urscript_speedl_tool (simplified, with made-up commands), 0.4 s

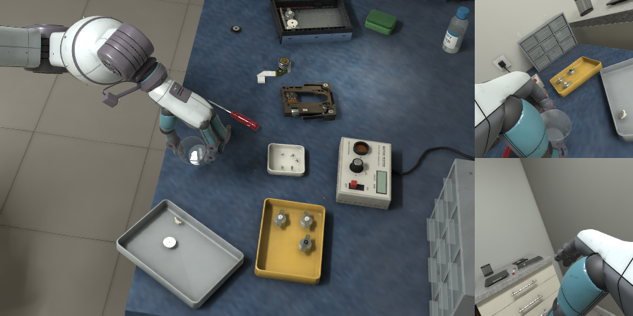R -665 1030 487, 86 48 19, 39 -35 -85, 119, tips 21 -14 152, 30 130 154, 6 130 155. L -7 1211 1063, 16 98 -8, -94 18 28, 45, tips 21 -23 153, 29 -89 155, 6 -88 154. Camera 1296, 5 76 65, 100 -7 0

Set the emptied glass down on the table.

right: speedl(in_tool([0.000, 0.000, 0.000, 0.00, 0.00, 0.00]), a=5)
right: rq_move(0)
right: set_thumb([0.000, 0.000, 0.000])
right: set_index([0.000, 0.000, 0.000])
right: set_middle([0.000, 0.000, 0.000])
left: speedl(in_tool([-0.068, 0.011, -0.001, -0.06, 0.63, -0.33]), a=5)
left: rq_move(190)
left: set_thumb([0.000, 0.000, 0.000])
left: set_index([0.000, 0.000, 0.000])
left: set_middle([0.000, 0.000, 0.000])
